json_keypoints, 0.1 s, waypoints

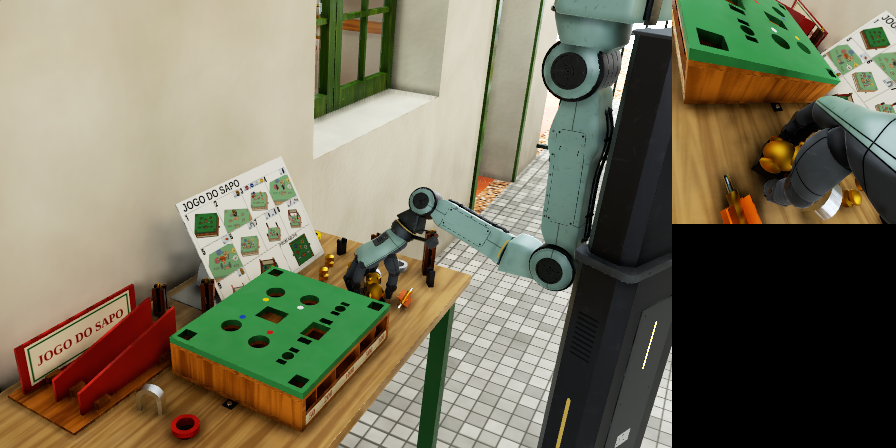R 411 192 26, 0 0 -100, 41 91 0, 54, tips 20 20 149, 31 93 150, 8 93 150, -13 48 80. Base. Camera -649 1098 857, 73 -54 -42, -58 -81 4
{"arm": {"points": [411.7, 191.8, 146.1, 395.8, 158.0, 26.1, 426.6, 225.6, 26.0], "thumb": [19.6, 19.7, 149.0], "index": [30.7, 92.9, 149.9], "middle": [8.1, 93.2, 149.7], "ring": [-13.5, 48.4, 80.0]}, "base": [0.0, 0.0, 0.000]}

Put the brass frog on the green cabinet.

{"arm": {"points": [411.9, 191.8, 147.2, 399.3, 164.6, 27.2, 423.5, 219.0, 27.1], "thumb": [19.6, 29.2, 149.0], "index": [30.7, 84.2, 150.0], "middle": [8.1, 84.6, 149.7], "ring": [-13.3, 48.4, 80.2]}}
